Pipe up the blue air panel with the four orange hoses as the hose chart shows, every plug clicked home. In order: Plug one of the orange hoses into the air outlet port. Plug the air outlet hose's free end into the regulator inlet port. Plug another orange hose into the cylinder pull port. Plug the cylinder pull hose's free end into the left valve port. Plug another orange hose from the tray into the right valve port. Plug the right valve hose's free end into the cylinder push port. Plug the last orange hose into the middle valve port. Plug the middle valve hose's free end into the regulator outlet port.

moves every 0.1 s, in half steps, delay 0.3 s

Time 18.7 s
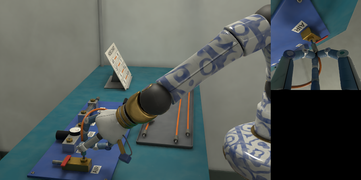C520 R464603431425560526434432469005t500489631i512506633m494501634e580526431

Rt500502499i493497496m508498494
R500502500i493496496m509498494
Rt500503498i492496495m510497493
hold
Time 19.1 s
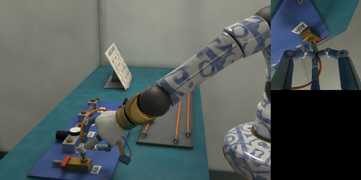C520 R464604431425560526434432469005t500489631i512507633m494501634e580526430

R500510500
R500518500
R500524500
R501526502t500502499
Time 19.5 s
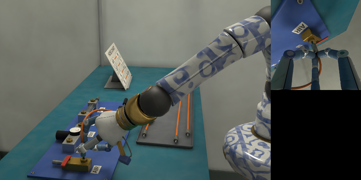C520 R464604431425560526434431469004t500489631i512507633m494501634e580526430

R498530501
R496528502500500500500
hold
hold
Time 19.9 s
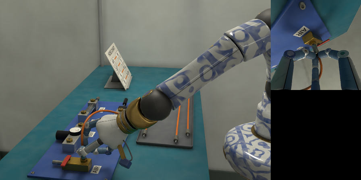C520 R464607431424560526435431469005t500491630i512509632m493502634e580528428

R495512503i495491497
R495502503
R495492503
R496486505
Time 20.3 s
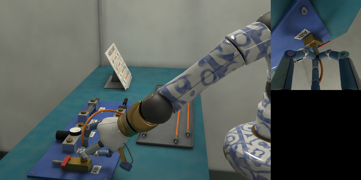C520 R465608430424560526435431469006t500491630i509511631m491503634e580529427

R497488504
hold
Ri492496495
hold
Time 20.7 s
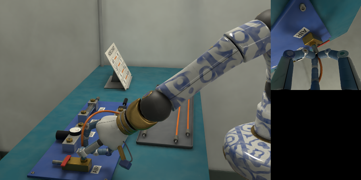C520 R464607431425560526434431469005t500489631i512507633m494500634e580527429

Rm509498493
Rt500500499i495498496m504501495
Rt500495501i501502499m495506498
Rt500492502i505504500m489509499
Rt500492502i506504500m489510500
Rm490509501
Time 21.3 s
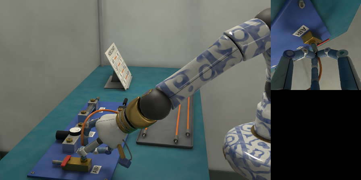C520 R464606431425560526434431469006t500488631i512506632m493500632e580527429

Ri502501500m493507500
hold
hold
Rm499501501
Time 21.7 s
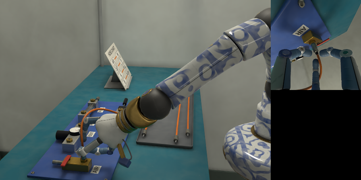C520 R464606431425560526434431469025t500480633i517510632m482511632e580527429

R500498500
R506494499m500500501
R516488496m501499501
R525486496m501499500
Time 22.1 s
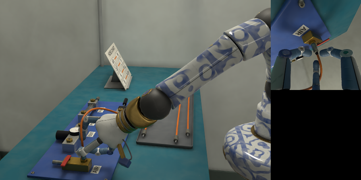C520 R464606431425560526434431469027t500480633i517510632m480513632e580527429

R533486498m502499500
R542484507501500497500m502499500
R547482516501498493500m502498500
R546484527503494480500
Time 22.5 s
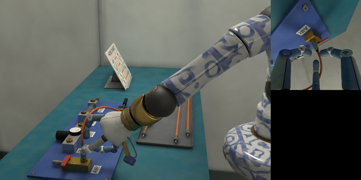C520 R469604430424560526434431469026t500480633i517510632m481512633e585524429

R545486537505490470500
R543484547506488465500
R545484551506488465500
R545484551505488463500
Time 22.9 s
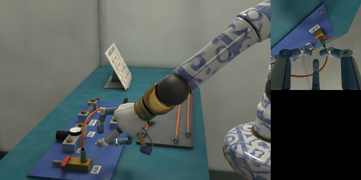C520 R479601435431569524428440464024t500480633i517510632m483510633e588514440

R545486551507488462500
R542486548507488462500
R540488545505488463500
R535490540505488463500
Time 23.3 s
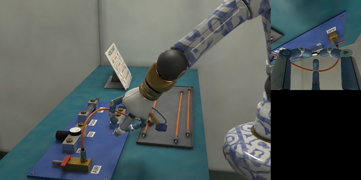C520 R489598446448583522419462455024t500480633i517510632m483510633e588507456

R533490541505488463500
R536488546506488465500
R539490556505490470500
R530496565505490470500
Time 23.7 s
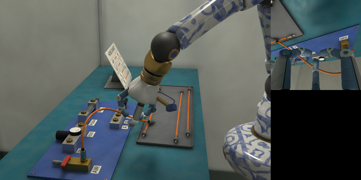C520 R498596455469592522417485447024t500480633i517510632m483510633e587505464

R515502571506490469500
R504508566507490467500
R498510560506488465500
R496512561506488465500
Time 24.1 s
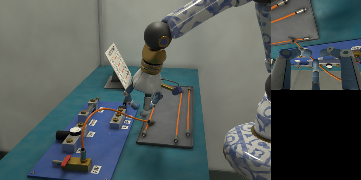C520 R504595466486596524420503441024t500480633i517510632m483510633e587504468

R496512565506488465500
R497514567506488465500
R498518564507488467500
R501530556506490474500
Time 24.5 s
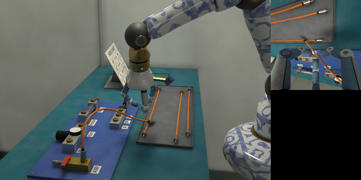C520 R505597482511595528430528434024t500480633i517510632m483510633e574510470

R506538545504494482500
R509540529
R506532515
R505518504
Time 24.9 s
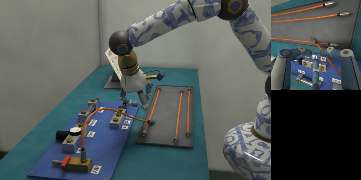C520 R506603494527590533442543431024t500480633i517510632m483510633e564517472

R501506502
hold
R500500500
R502502499
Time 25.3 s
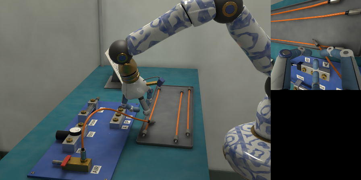C520 R507608496528590533442543431024t500480633i517510632m483510633e563518473

R508510502500502500500
R514522504498506501500
R517530507497508504500
R517532507496508505500
R513528507496506502500
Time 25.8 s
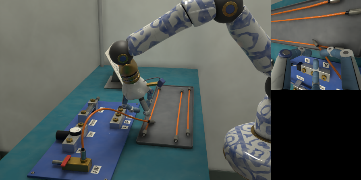C520 R508609496528590533442543431024t500480633i517510632m483510633e563518473

R507522505
R505522504
R506518503
R504510503
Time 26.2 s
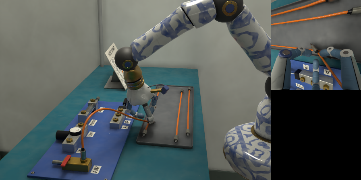C520 R511616497528591529437541433024t500480633i517510632m483510633e563518474

hold
R500500500
hold
Rt500503500i498499500m503499500
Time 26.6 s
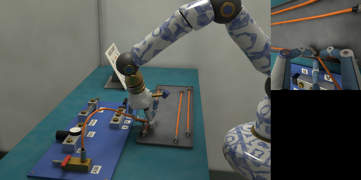C520 R511619498528591529437541433024t500480633i517510632m483510633e562518474

Rt500505500i496498500m505497500
Rt500505500i496498500
Rt500504500i496498500m505497500
Rt500504500i496498500m505497500
Rt500504500i496498500m505497500
Rt500504500i496498500m505497500
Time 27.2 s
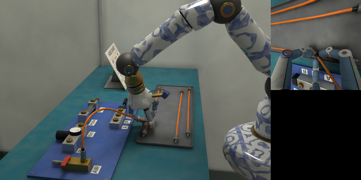C520 R511619498528591529438541433015t500485633i514508632m487507633e562518474

Rt500499500i496497500m505497499
Rt500501499i498499499m503498498
Rt500504498i494497496m506497495
Rt500506497i493497495m508497494
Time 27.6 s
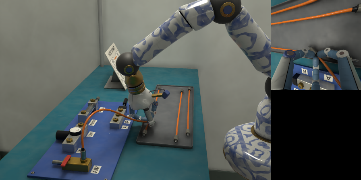C520 R511619498528591529438541433007t500489633i511506634m491505634e562518474

Rt500504498i494498496m507497495
hold
Ri494498496
Rt500501500m506498496
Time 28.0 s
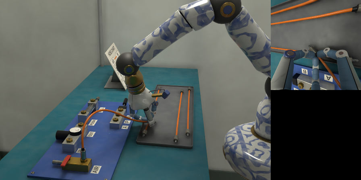C520 R511619498528591529438541433005t500490632i511505634m491504634e562518474

Rm507498495
R500498500
R500490500
R500478500
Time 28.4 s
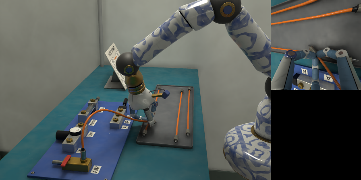C520 R511619498528591529438541433003t500492631i511504633m491503634e562518474

R500472500
R500468500
R498462501
R498456501
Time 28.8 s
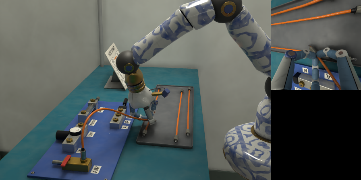C520 R511616498528591529437540433003t500492631i511504633m492503634e564517474

R500462500
R500472500
R500484500
hold
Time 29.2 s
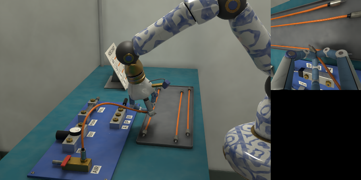C520 R511608498528592529437540433003t500492631i511504633m492503634e567515475

hold
hold
R493498495498502505500
R482496487496504509500
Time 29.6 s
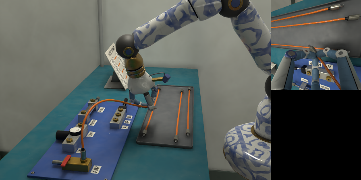C520 R511605498528591529437540433003t500492631i511504633m492503634e568514475

R472492477492506515500
R461490469489510522500
R450486461485512526500
R442486456482514530500
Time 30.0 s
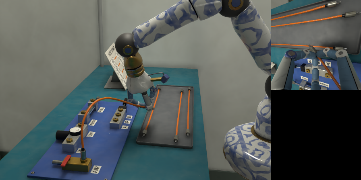C520 R509605496524593527435536434003t500492631i511504633m492503634e568514475

R445486457483514532500t500501499i493498496
R450486461483514532500t500502499m508497494
R451488463483514532500i492497495m509497494
R451488463483514532500
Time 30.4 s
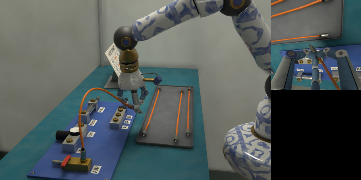C520 R496602486505599514422513438003t500492631i511504633m491503634e569513475

R449486459483514532500t500502499
R449486459483514532500
R449488459483514532500
R452490462483514532500
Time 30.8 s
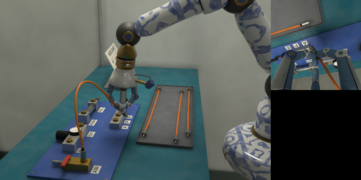C520 R485599478483599503416487447003t500492631i511504633m491503634e572511476

R456490464483514532500
R456490464483514532500
R449488459483512532500
R442488454484512529500
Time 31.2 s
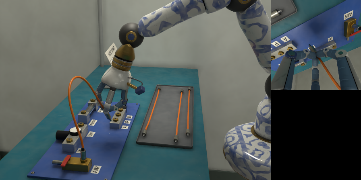C520 R474597469461592494417462458003t500492631i511504633m491503634e573510475

R439490453484514529500
R444492455485514531500
R457502466488510524500
R464512476492506518500
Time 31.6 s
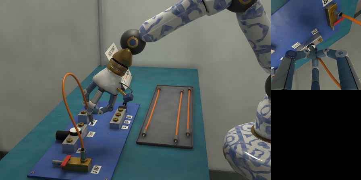C520 R463594461444582489423443470003t500492631i511504633m491503634e573511474

R472522486494504510500
R480524492i494499496m507498495
R490518498
hold
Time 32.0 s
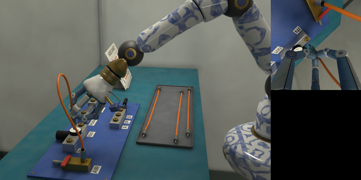C520 R453595454431571487431430480003t500492631i511504633m491503634e569514472

R500500500
hold
hold
R502504499504500500500
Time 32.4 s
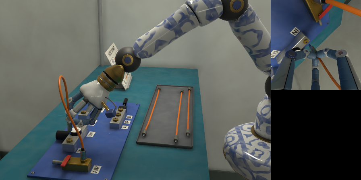C520 R451598454431571487432429481003t500493631i511504633m491503634e566516472

R504510498509500500500
R504514500509500500500
R503514501
R503510501
hold
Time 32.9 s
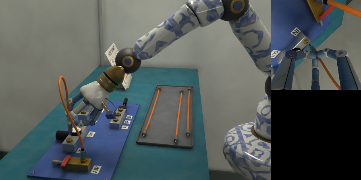C520 R451600454431571489432430478003t500493631i511504633m491503634e566516468

hold
hold
R500502500502500504500
R498504501504500507500
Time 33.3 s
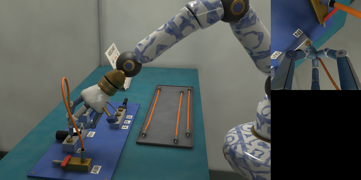C520 R452601454431571490432431477003t500493631i511504633m491503634e566517468

R498504501504500507500
R496502502503500505500
R496504502
R495504503
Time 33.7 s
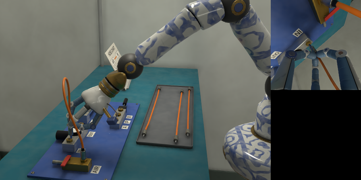C520 R451602454428569491434429476003t500493631i511504633m491503634e566517467

R495504503
R495504503
R498506501
R500508500
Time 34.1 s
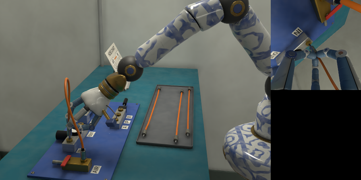C520 R450603455427568492435428476003t500493631i511504633m491503634e565518467

R502506499t500501500
Ri493498496m508497495
Ri493497496
Rt500502499i492497495m509496494
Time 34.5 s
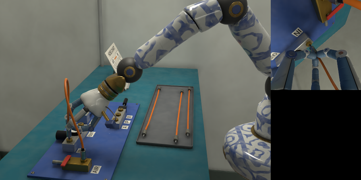C520 R450604455427568492435428476003t500493631i510505633m491503634e564518467

hold
R500510500
R500518500
R500524500
R501526502
R499530503
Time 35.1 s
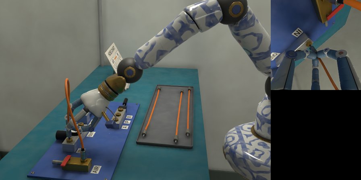C520 R450604454427568492435428476003t500493631i510505633m491504634e564519467

R498532501
R500526500
hold
R498516501
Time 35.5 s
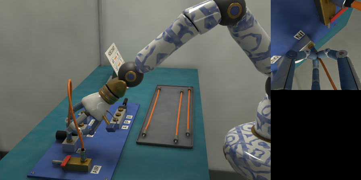C520 R450607455427567492436427476003t500495630i510507632m491505634e563519468

R498506501
R498498501
R500492500
R500492500m510495493
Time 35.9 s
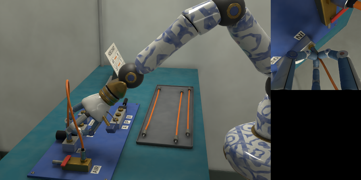C520 R450607455427568492436427476004t500495630i510508632m490506634e563519468

Ri492496495
Rm509497494
Rm510496493
Rm510497493
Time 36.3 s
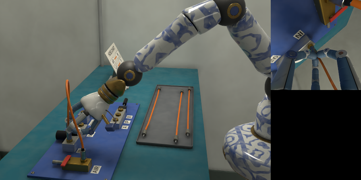C520 R450606455428569492435428475002t500493631i510504633m491503634e563519467

Rt500498500i496499496m506499495
Rt500492501i502503498m498504497
Rt500488502i507506500m492507498
Rt500489502m491508499
Rt500494501
Rm497502500
hold
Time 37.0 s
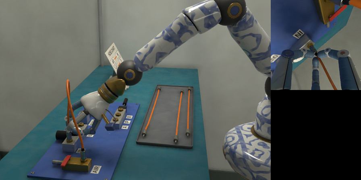C520 R450606455427568492435428476019t500482632i515509632m485508632e563519467

hold
Rm500500501
R503498501
R507492501
R514486501
R522482502
R528478506
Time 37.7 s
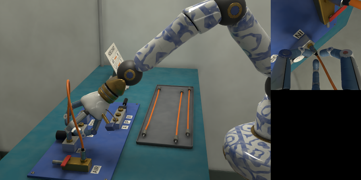C520 R450606455427568492435428475024t500480633i517510633m482510633e564519467

R540476515501498497500
R549478528504494495500
R556486550510488490500
R560494570514484484500
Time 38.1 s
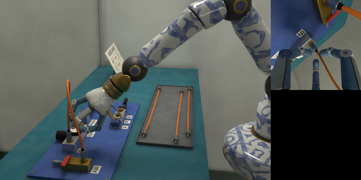C520 R455602455427568492435428476024t500480633i517510633m482510633e568515468

R562498582516480480500e536476558
R565500588518478479500
R565502588518478479500
R565502588518478479500
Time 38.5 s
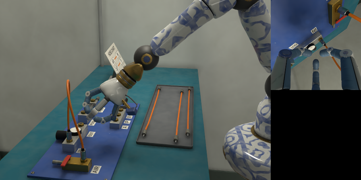C520 R466599465433573491433434466024t500480633i517510633m482510633e576508477

R563502589518478479500
R565502588518478479500
R563500589518478479500
R566502590518478479500
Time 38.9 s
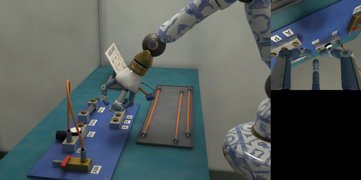C520 R483600486447584492431452445024t500480633i517510633m482510633e585504488

R565502588518478479500
R565502588521478480500
R563502589521480480500
R563502589518480479500
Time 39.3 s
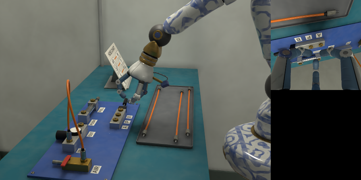C520 R497600504461592497436470429024t500480633i517510633m482510633e591502492

R562502587518480479500
R565502588520478478500
R565504588521478480500
R566504590521478480500
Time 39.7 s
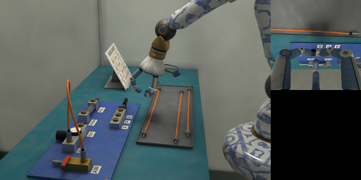C520 R511601523474596504445489417024t500480633i517510633m482510633e594501494

R565502588519480481500
R564502586519480481500
R565502588520480478500
R565502588520480478500
